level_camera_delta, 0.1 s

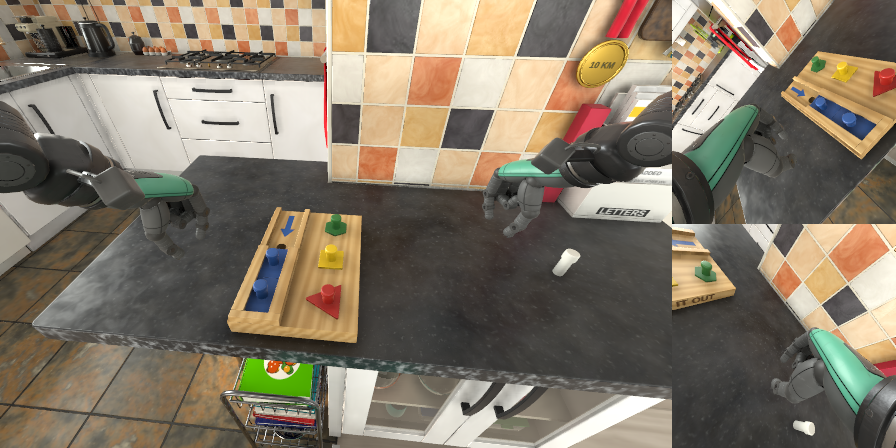R 277 292 365, 0 100 1, -27 -1 96, 18, tips 14 24 124, 15 70 125, 6 44 75, -10 40 66, -21 39 60. L -217 290 308, 0 100 2, -40 2 -92, 16, tips 15 -25 125, 15 -68 125, 7 -43 74, -10 -40 66, -21 -39 59. Base. Camera 415, 1 64 77, 100 -1 0

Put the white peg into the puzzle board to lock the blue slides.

R555507498500507500499t500500500i500500500m500500500r500500500l500500500 L455492485499500500499t500500500i500501500m500500499r500500500l500500500 B500500500
